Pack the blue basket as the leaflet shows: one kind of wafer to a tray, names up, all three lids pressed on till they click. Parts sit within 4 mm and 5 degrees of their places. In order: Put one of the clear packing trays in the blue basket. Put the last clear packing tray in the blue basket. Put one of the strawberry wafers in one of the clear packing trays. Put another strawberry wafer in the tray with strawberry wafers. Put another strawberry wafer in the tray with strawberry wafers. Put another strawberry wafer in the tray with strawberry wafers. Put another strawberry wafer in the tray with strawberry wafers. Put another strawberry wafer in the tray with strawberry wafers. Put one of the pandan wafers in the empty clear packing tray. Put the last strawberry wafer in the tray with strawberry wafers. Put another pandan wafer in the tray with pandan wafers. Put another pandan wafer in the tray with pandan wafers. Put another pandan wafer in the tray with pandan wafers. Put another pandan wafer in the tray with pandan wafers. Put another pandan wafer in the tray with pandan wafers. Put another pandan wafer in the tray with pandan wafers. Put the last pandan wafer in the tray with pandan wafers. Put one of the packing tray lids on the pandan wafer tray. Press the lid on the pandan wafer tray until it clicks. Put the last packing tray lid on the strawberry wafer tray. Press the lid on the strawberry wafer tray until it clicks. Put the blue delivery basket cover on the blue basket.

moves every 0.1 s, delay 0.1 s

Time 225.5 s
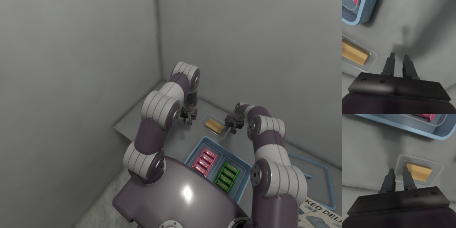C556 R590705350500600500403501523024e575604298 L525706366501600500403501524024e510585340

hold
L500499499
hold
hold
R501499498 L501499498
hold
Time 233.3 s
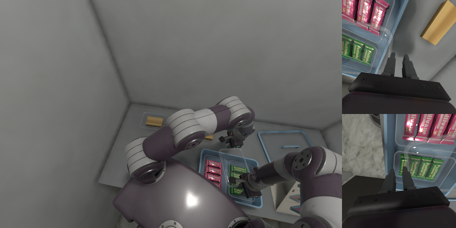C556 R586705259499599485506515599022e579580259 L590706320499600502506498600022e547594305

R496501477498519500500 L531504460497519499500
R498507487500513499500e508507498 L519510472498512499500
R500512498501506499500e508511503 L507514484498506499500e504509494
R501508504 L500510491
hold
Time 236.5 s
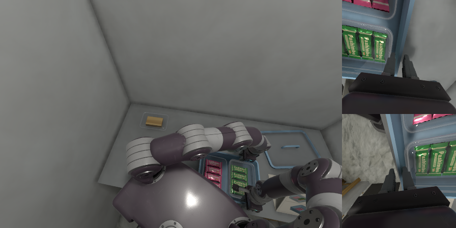C556 R590713251496598481522519596022e588588258 L604714311501600502523498597023e553612298

L496491495
R503496507502500499500
R503498507
hold
hold
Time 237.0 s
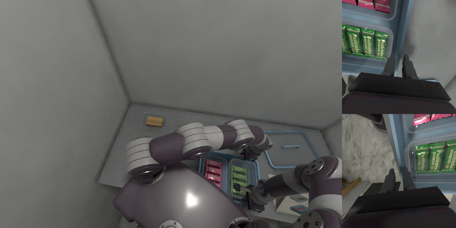C556 R590712251495598481522520596022e588586258 L604713311501600502523498597023e553610298

R497496507 L490497495
R492493509 L485494497
R490492510503499498500 L482493498498499501500
R491492509 L483494498
R495495508 L488497497
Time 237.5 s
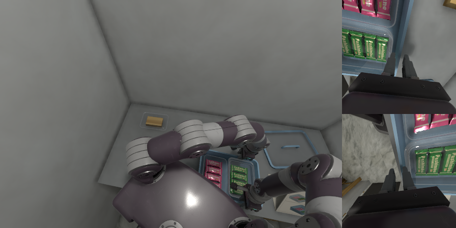C556 R585709252496598481521519596022e584583259 L599710312501600501522498598023e552603299

L493499496
hold
hold
hold
hold
hold
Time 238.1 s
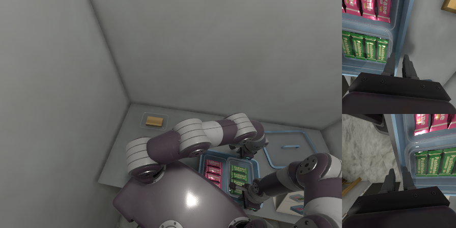C556 R584709252496598481521519596022e583583259 L598710312501600501522498598023e551602299

R508503507503501499500 L502504494499501501500
R512508506 L508509494
R513512506502501499500 L508514493498501501500
R511515506 L506517493
R508512506 L503515494
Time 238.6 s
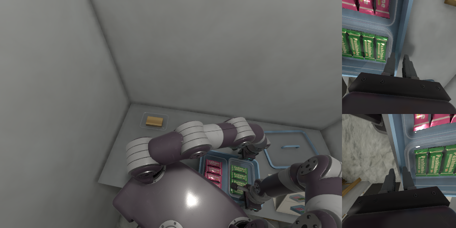C556 R588715251495598481522520595022e587589259 L603716312500600502523498597022e553611298

R505508506 L500512494
R505506506 L499509494
R505505506 L499507494
R504503506 L498505494
hold
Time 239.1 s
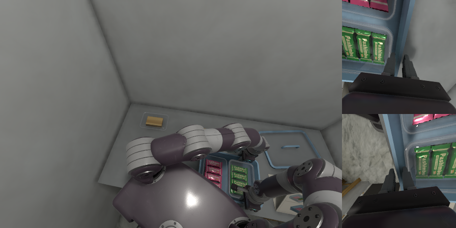C556 R590719251496598481522520595022e588593259 L604720311500600502523498597023e553617298

hold
hold
R502498504 L497500498
R502499501 L498500501
R501499500 L498500501
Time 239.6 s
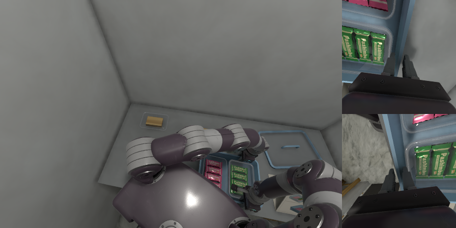C556 R590719251496598482522518596024e588593257 L605721312500600501523499597024e553618298

R499498499e502499498 L499499501
R499495499 L499496501
R499492500 L498492501
R499493501 L498492499
R499495501500500500505 L498495498500500500505
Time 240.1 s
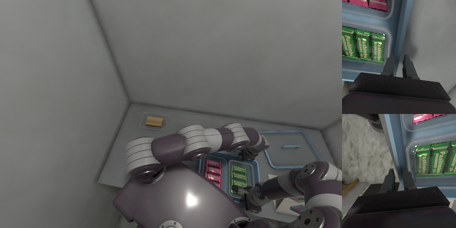C556 R590717251496598483522517596024e588591257 L604719312500600500523500597024e553617299

R500497504 L498498496
R500499506 L498499494
R500503504 L498502496
R499505501 L498505498
R499505500 L499505499
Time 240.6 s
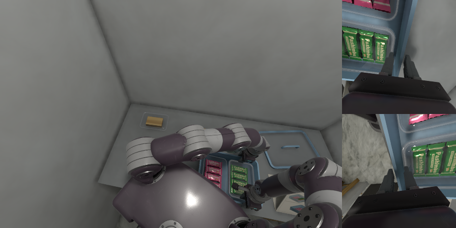C556 R591718253497598483522517596029e589592259 L604720310500600500523500597029e553617298

R499505500 L499506500
R499505500 L498507500
R499504499500500500500
hold
hold
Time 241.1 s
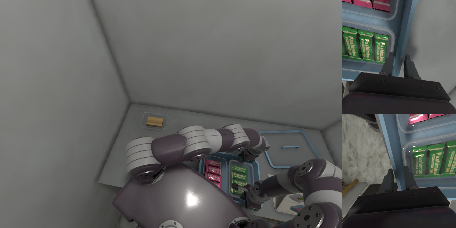C556 R591719253497599484523516596028e590593259 L605720311500600500523500597029e554618298

L498502500
R499503500 L498496500
R499499500 L498482500
R499492500500500499500 L497467502
R499477501502500496500 L483466512500494500500
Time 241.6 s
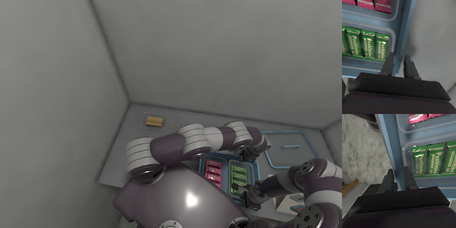C556 R590716253498599484523516596029e588591258 L603711311500600500522500598029e552609298

R498465506504498494495 L467472524500488500495
R492469527503490496500 L454483533500484500500
R486481548499481500500 L448494539500481500500
R484491561497477502500 L447500543500480500500
R483498566497476503500 L448501543500480501500
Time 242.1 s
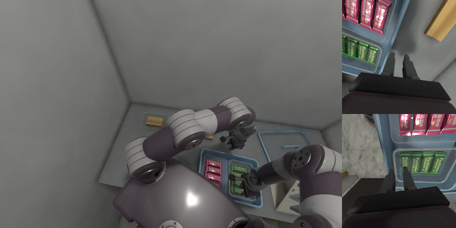C556 R587705271505599486500514599024e579579269 L581705329501600500493500600024e544591311

R481500566497475503500 L446500541500480501500
R480500565498475503500 L445499540500481501500
R479500565500475504500 L445499540501480501500
R480500565502475505500 L446499540501480501500
R480500566504475508500 L447500540500481500500
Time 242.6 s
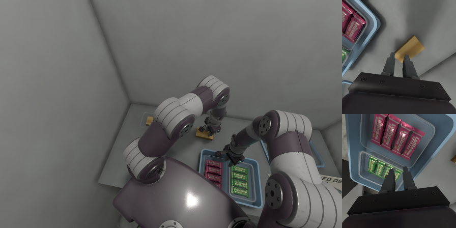C556 R577705306506599486454515588024e569583290 L552705350501600500457500590024e528586327

R480500567505475510500 L447500541500480500500
R481500567506475507500 L447500541500480501500
R483499564506476503500 L447499540501480501500
R486499552506480501500 L446499540501480501500
R490499536507486500500 L449499539500481501500
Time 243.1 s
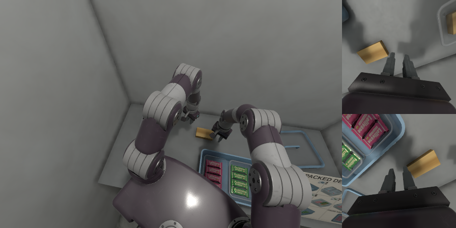C556 R567705340500600495420503560024e563594298 L524706372501600500427501568024e508587342

R495499519505492500500 L458499531500485501500
R499500506 L471499521501489501500
L485499511
L495499503501498501500
hold
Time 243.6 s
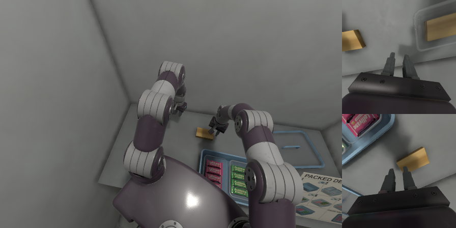C556 R566705346500600499416501555024e562596299 L510706382501600500416501555024e499589347

hold
B500500501
B501502508
B503506522
B506511537
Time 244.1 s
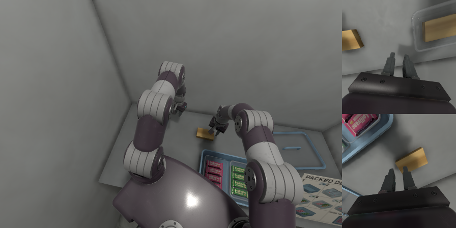C556 R566705346500600500416500555024e562596299 L510705383500600500416500555024e500589347

B507515550
B508518560
B509520566
R499498498 B510521569
B509520568
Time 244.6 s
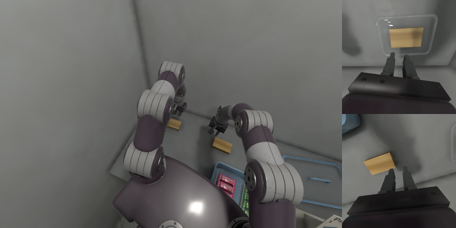C556 R566705345501600500416501555024e562596299 L510706382500600500416500555024e499589347

B508518563
B508516554
L501498498 B506513543
B504509529
B502504513
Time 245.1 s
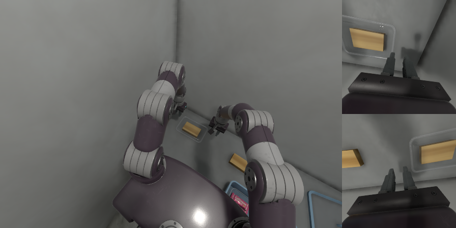C556 R567705345501600499416501555024e562596298 L511706382501600500416501555024e500589346

hold
hold
hold
hold
hold
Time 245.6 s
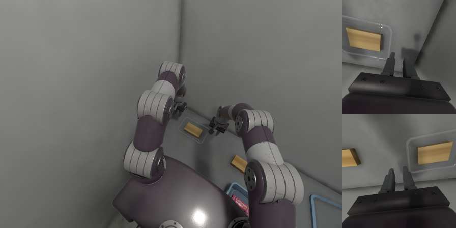C556 R566705346500600499416501555024e562596299 L510706382500600500416500555024e499589347

hold
hold
hold
hold
hold
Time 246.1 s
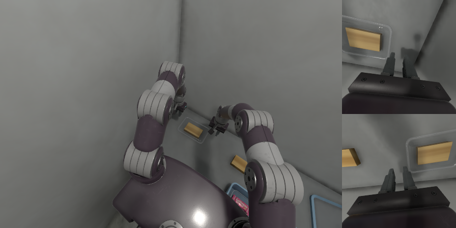C556 R566705346500600500416501555024e562596299 L510706382500600500416500555024e499589347

hold
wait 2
R498509499 L503508497
R497520500 L505520496
R498531500 L504530498
R499537499 L501536499
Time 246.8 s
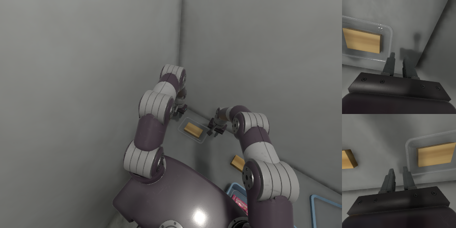C556 R565716346500600499416501555024e561604300 L512716382500600500416500555024e501596348

R500535498 L500534499
R500529498 L500528499
R500521498 L500520498
R500514498 L500513498
R498506500 L502506498
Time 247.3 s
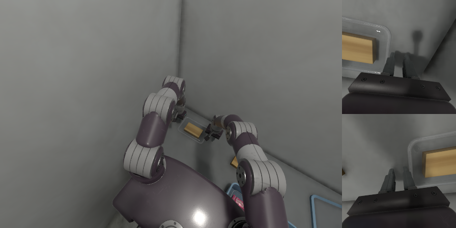C556 R565728346501600499416501555024e561618301 L512729381500600500416500555024e501609350

R496502502 L505501496
R495499503 L506499495
R495499502 L505498496
L505499496
hold
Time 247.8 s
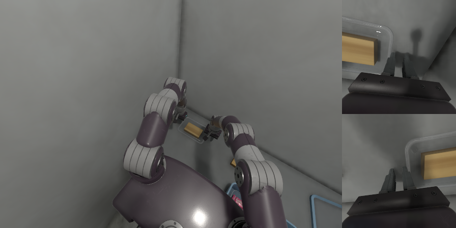C556 R564729347501600499417502555022e560620301 L513729381499600501416499555022e503610350

hold
R496499502
R496497502 L503498496
R496490502 L503491495
R496481503 L503482495
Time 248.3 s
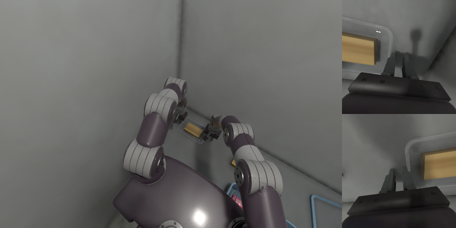C556 R564727346502600498417502555022e560618301 L513727381499600501416499555022e503608349

R496472502 L503473496
R496466502 L503468495
R497464502 L504466495
R498465502501499502500 L504467493499499499500
R506469500501493502500 L507471481499494499500
